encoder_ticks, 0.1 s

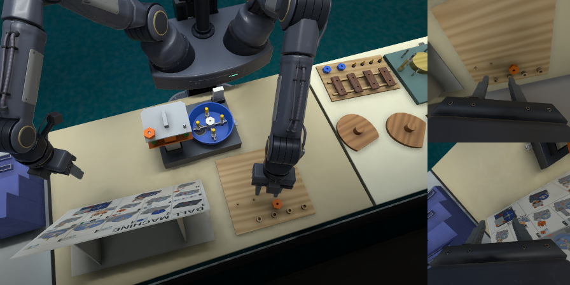R joints 36 26 9 75 -23 70 6, 455 -501 226, 0 0 -100, 47 88 0, 60. L joints -22 63 -10 65 -12 47 2, 629 20 105, 20 -8 -98, 38 93 0, 44. Torso joints 510. Base. Camera 781 -185 913, -40 11 -91, 27 96 0
2460,2346,2149,2905,1788,2847,2113,60,1794,2763,1932,2791,1908,2578,2071,44,510,0,0,2048

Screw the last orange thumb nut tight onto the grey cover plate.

2460,2346,2149,2905,1788,2847,2113,60,1794,2808,1868,2763,1933,2546,2217,44,510,0,0,2048
